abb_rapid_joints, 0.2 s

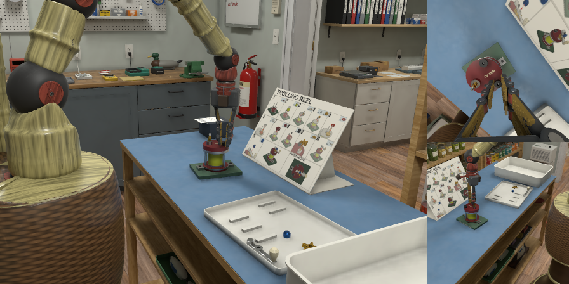R joints -14 26 31 78 0 45 149, 649 151 129, 0 0 -100, 69 -72 0, 16. Torso joints 269. Camera -143 -969 553, 53 79 -30, 84 -55 2
MoveAbsJ [-13.6,25.7,30.6,78.4,0.3,44.8,149.4], vmax, fine, tool0;
g_MoveTo 16.2;
Set_torso [269.3];

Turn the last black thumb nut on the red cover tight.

MoveAbsJ [-13.7,25.9,30.6,78.2,0.1,44.8,166.6], vmax, fine, tool0;
g_MoveTo 26.3;
